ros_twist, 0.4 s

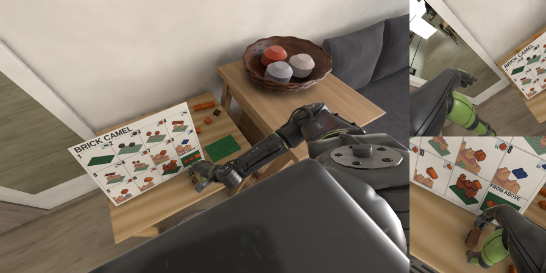R 295 -91 727, -6 31 -95, 99 12 -2, 50, tips 15 14 124, 23 79 125, 6 79 125, -10 41 66, -21 40 59. L 266 333 1215, 0 0 -100, -100 0 0, 96, tips 15 12 123, 21 -106 124, 4 -106 125, -13 -107 122, -28 -104 102. Base. Head -26 58. Camera 83 -29 1425, 48 -23 -85, -44 -90 0

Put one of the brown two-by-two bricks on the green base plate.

right_twist: {linear: {x: -0.002, y: 0.004, z: 0.001}, angular: {x: -0.73, y: -0.09, z: 0.02}}
right_gripper: {position: 0.051}
right_thumb: {thumb_x: 0.000, thumb_y: 0.000, thumb_z: 0.000}
right_index: {index_x: 0.000, index_y: 0.000, index_z: 0.000}
right_middle: {middle_x: 0.000, middle_y: 0.000, middle_z: 0.000}
right_ring: {ring_x: 0.000, ring_y: -0.003, ring_z: 0.001}
right_little: {little_x: 0.001, little_y: -0.003, little_z: 0.004}
left_twist: {linear: {x: 0.000, y: 0.000, z: 0.000}, angular: {x: 0.00, y: 0.00, z: 0.00}}
left_gripper: {position: 0.096}
left_thumb: {thumb_x: 0.000, thumb_y: 0.000, thumb_z: 0.000}
left_index: {index_x: 0.000, index_y: 0.000, index_z: 0.000}
left_middle: {middle_x: 0.000, middle_y: 0.000, middle_z: 0.000}
left_ring: {ring_x: 0.000, ring_y: 0.000, ring_z: 0.000}
left_little: {little_x: 0.000, little_y: 0.000, little_z: 0.000}
cmd_vel: {linear: {x: 0.000, y: 0.000}, angular: {z: 0.000}}
head: {pan: 0.00, tilt: 0.00}
